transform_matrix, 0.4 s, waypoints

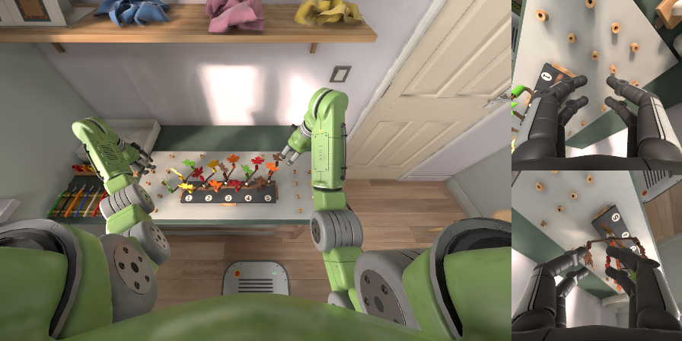R 509 -126 1114, 14 22 -97, -83 56 1, 27, tips 18 -22 146, 18 22 146, -18 21 146, -18 -22 147. L 549 496 984, 12 -17 -98, 81 59 0, 27, tips 19 21 147, 18 -22 147, -18 -21 147, -18 21 147. Base. Head 0 57. Camera 104 2 1632, 54 0 -84, 0 -100 0
right matrix: -0.547 -0.825 0.141 0.509 -0.796 0.565 0.217 -0.126 -0.258 0.007 -0.966 1.114; gripper: 0.027; thumb: 0.018 -0.022 0.146; index: 0.018 0.022 0.146; middle: -0.018 0.021 0.146; ring: -0.018 -0.022 0.147
left matrix: -0.573 0.811 0.122 0.549 0.793 0.585 -0.167 0.496 -0.207 0.001 -0.978 0.984; gripper: 0.027; thumb: 0.019 0.021 0.147; index: 0.018 -0.022 0.147; middle: -0.018 -0.021 0.147; ring: -0.018 0.021 0.147
base: 0.000 0.000 0.000
head: 0.000 0.995

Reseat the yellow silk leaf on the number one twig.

right matrix: -0.570 -0.812 0.127 0.511 -0.792 0.584 0.179 -0.208 -0.219 0.001 -0.976 1.059; thumb: 0.018 -0.021 0.146; ring: -0.018 -0.022 0.146
left matrix: -0.573 0.811 0.122 0.549 0.794 0.585 -0.165 0.496 -0.205 0.002 -0.979 0.984; ring: -0.018 0.022 0.147
head: -0.001 0.996
